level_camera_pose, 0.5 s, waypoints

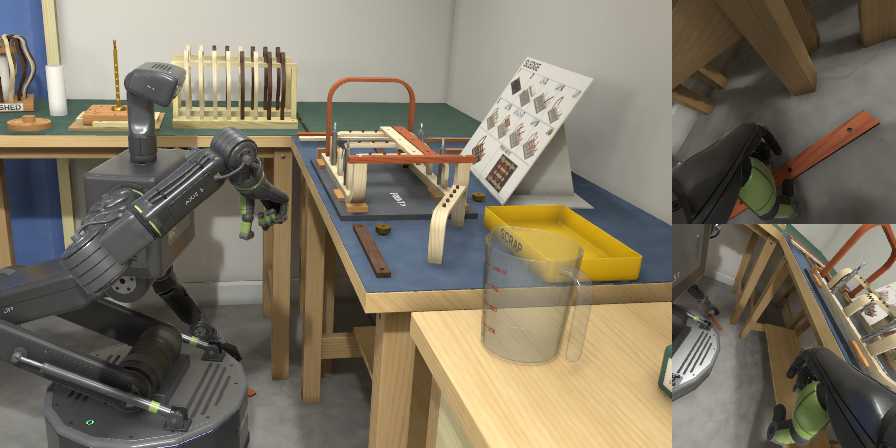R -134 476 1293, 0 100 0, 43 0 90, 24, tips 17 19 106, 16 74 107, 6 43 74, -10 41 66, -21 39 59. L -323 1241 2048, -5 100 -6, -70 -8 -71, 22, tips 17 -21 106, 17 -73 108, 6 -44 74, -10 -40 66, -22 -39 59. Base. Camera 1264, 1 33 95, 100 -4 0
R466619573500600500543500590024t500500500i500500500m500500500r500500500l500500500 L419810762495600494430492429022t500500500i500500500m500500500r500500500l500500500 B500500500

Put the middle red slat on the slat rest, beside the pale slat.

R466619573501600500543500590024t500499500m500501499 L419817763496600496430494428022i500501500r500500499
